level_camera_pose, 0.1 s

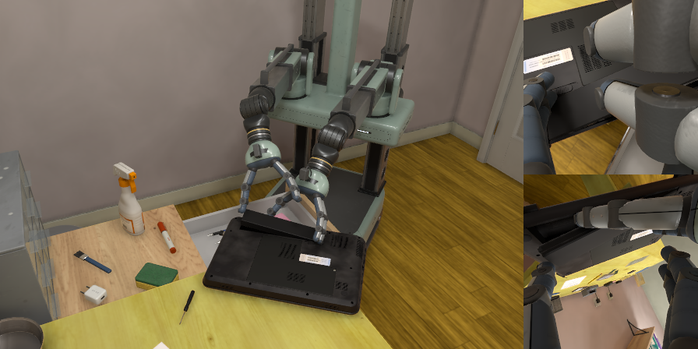R 25 656 893, 17 64 -75, 93 -36 -10, 124, tips 0 -75 146, 12 65 150, -12 66 150. L 82 714 864, -41 64 -65, -82 6 57, 126, tips 0 73 145, 12 -71 147, -12 -72 146. Camera 1000, 0 55 84, 100 -1 0
R506664473517564425593464490124t500500500i500500500m500500500 L520679466459564435418506557126t500500500i500500500m500500500

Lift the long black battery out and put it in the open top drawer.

R502663476520559422587452486126t500499500i500509496m500508496 L520680466459565436417501555112t500491503m500518505
